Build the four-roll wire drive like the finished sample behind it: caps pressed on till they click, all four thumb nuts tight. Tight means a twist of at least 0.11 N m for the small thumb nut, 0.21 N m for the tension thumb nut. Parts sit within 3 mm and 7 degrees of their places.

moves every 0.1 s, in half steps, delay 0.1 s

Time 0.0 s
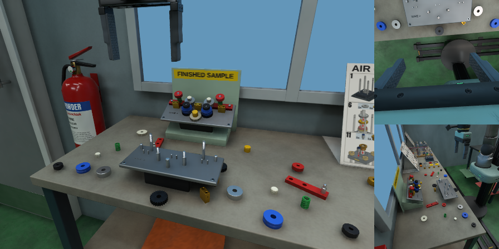C523 R480513346500600500596500471110e499434260

hold
B500505500
B500516500
B500531500
B500544500
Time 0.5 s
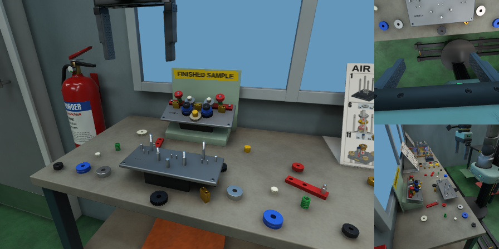C523 R476513347500600500596500471110e496434261

B500553500
B500556500
B501554500
B501548500
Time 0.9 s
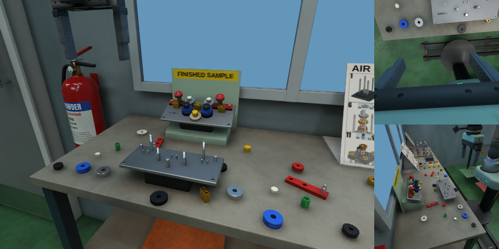C523 R454513354500600500596500471110e475434267

B499537500
B499523500
hold
hold
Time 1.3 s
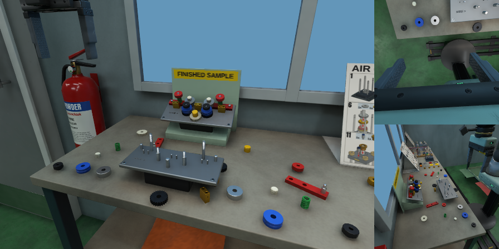C523 R440513358500600500596500471110e459434272

hold
hold
hold
hold
R502490501500500500460
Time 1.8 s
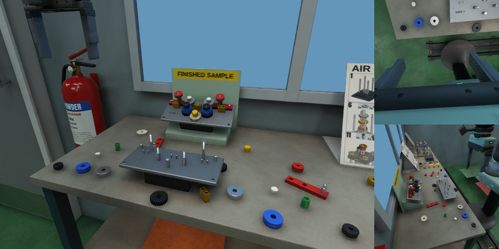C523 R441513358500600500596500471110e459434272

R506484507500500500460
R513504519500498500460
R523534531500496500461
R531562541500496500500
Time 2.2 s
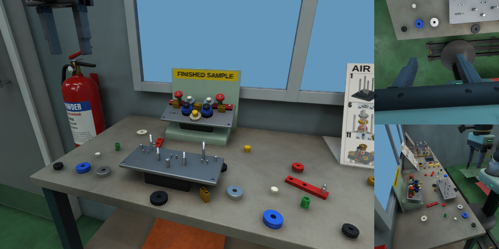C523 R442512360500600500596500471066e459434274

R535576549500494500500
R539584554500494500500
R541586554500494500500
R540584552502494499500
